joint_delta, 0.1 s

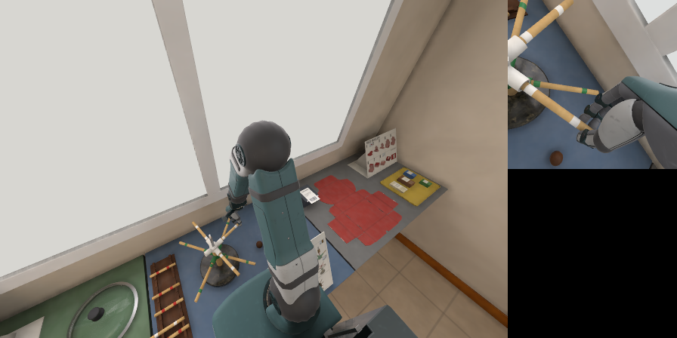R joints 2 24 134 8 -15, 424 -4 237, -37 -15 -92, 90 19 -39, 9, tips 15 33 125, 25 57 126, 7 58 125. Torso joints 768. Base. Camera 13 133 966, 65 -35 -67, -48 -88 0

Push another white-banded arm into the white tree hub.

R500500500500501508t500496500i500505500m500505500 B500500500
